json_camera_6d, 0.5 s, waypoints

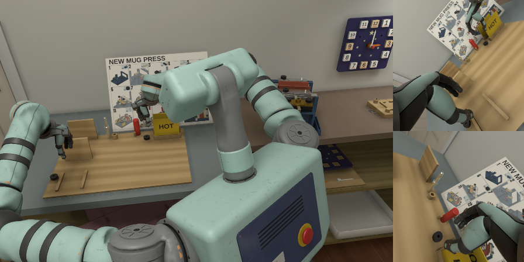R -193 -38 1161, 4 84 54, -54 -44 72, 36, tips 13 15 105, 18 63 105, 3 64 105. L -402 60 950, 4 84 54, 4 54 -84, 39, tips 13 -14 104, 18 -65 105, 3 -65 106. Base. Camera 688, -3 -84 -54
{"right": {"position": [-0.193, -0.038, 1.161], "rotation": [-0.843, 0.319, -0.434, -0.537, -0.438, 0.721], "gripper": 0.036, "thumb": [0.013, 0.015, 0.105], "index": [0.018, 0.063, 0.105], "middle": [0.003, 0.064, 0.105]}, "left": {"position": [-0.402, 0.060, 0.950], "rotation": [0.999, -0.050, 0.010, 0.036, 0.541, -0.840], "gripper": 0.039, "thumb": [0.013, -0.014, 0.104], "index": [0.018, -0.065, 0.105], "middle": [0.003, -0.065, 0.106]}, "base": [0.000, 0.000, 0.000]}

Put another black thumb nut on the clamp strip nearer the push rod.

{"right": {"position": [-0.196, -0.004, 1.190], "rotation": [-0.744, 0.385, -0.546, -0.667, -0.383, 0.639], "gripper": 0.036, "thumb": [0.013, 0.015, 0.105], "index": [0.018, 0.063, 0.105], "middle": [0.003, 0.063, 0.105]}, "left": {"position": [-0.473, 0.107, 1.000], "rotation": [0.984, -0.120, 0.132, 0.176, 0.528, -0.831], "gripper": 0.039, "thumb": [0.013, -0.013, 0.104], "index": [0.018, -0.065, 0.105], "middle": [0.003, -0.065, 0.105]}, "base": [0.000, 0.000, 0.000]}
